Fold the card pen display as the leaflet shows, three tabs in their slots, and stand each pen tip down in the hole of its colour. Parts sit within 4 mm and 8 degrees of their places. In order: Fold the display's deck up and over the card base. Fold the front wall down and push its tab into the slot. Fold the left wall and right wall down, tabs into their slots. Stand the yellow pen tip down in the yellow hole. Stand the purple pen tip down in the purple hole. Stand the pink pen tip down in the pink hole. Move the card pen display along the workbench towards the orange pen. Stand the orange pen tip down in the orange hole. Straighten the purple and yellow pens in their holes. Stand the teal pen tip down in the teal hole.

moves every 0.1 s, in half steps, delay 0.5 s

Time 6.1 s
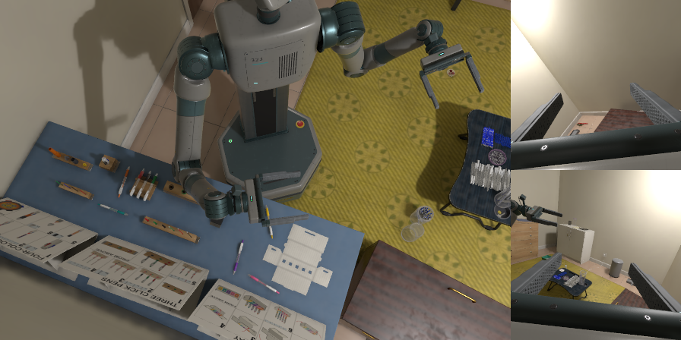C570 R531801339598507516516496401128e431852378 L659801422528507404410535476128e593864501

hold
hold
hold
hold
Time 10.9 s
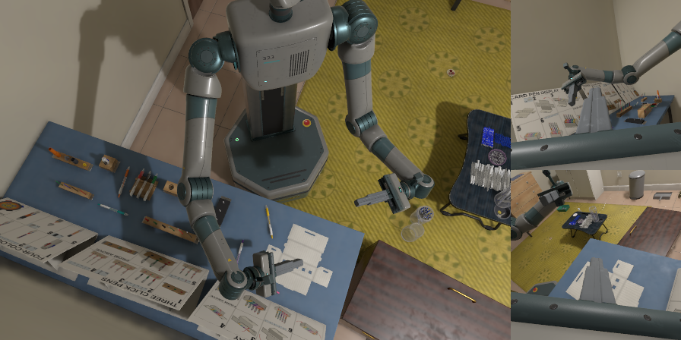C570 R520844289576560525502536407000e436818349 L563831333406477473472499596000e589861425

R490568460478526521500 L419602411511490451500
R490568460478526521500e497528520 L422604412508488448500
R490566460476524518500 L426602413505486450500
R492558467479520517500 L438590425502486455500
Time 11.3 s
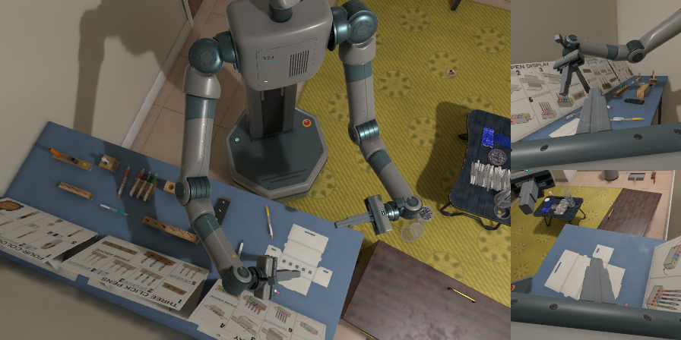C570 R518856281569572508484526405000e434820351 L547845317403500476476493597000e588855413

R493546473484516514500 L452572439500488463500
R496526484490512508500 L473546463499490475500
R499514496
R501506502498502501500
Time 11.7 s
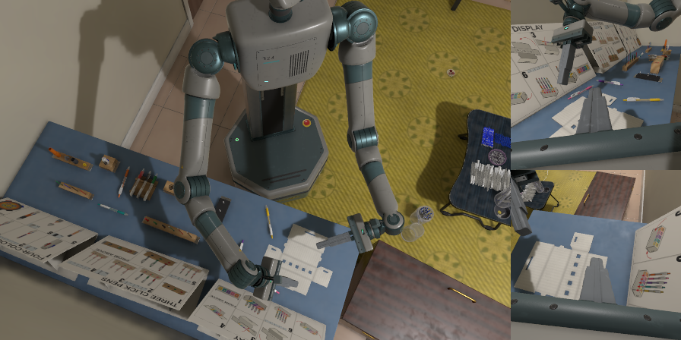C570 R516867274560580489468511406000e433824354 L533861302407527474472494596000e583849404

hold
hold
hold
hold
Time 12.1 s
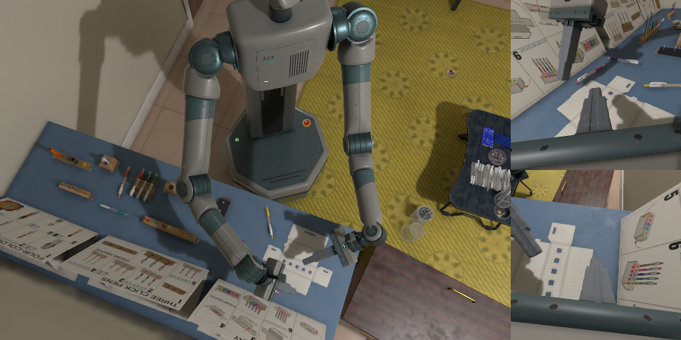C570 R515874269553582477459501409000e434827355 L525872293416544469466500594000e579847400

hold
R503498505 L503500503
hold
hold
hold
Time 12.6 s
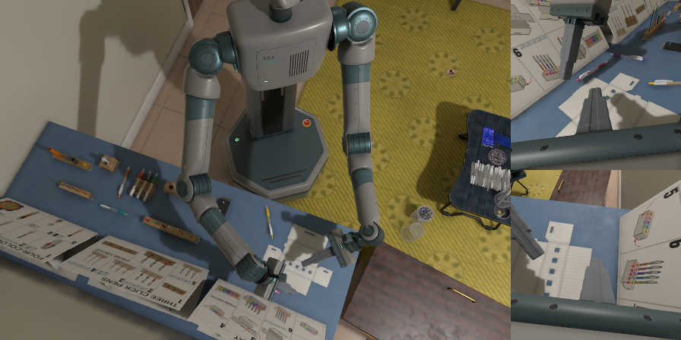C570 R515875269552582476459500409000e434827355 L525873292417545468465500593000e579847400

R501522496 L495518496
R502544492 L488538491
R503560488500498500500 L483556485500498500500
R501564490 L483562485
R500554492 L488556491
R501540498 L493546496
